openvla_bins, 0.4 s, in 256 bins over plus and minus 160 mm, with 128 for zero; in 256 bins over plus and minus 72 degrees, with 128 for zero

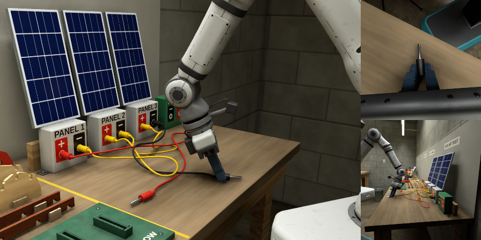R 95 129 902, 40 88 24, -1 26 -96, 15. Camera 375, 3 -96 -26

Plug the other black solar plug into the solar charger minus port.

129 107 125 128 123 127 0
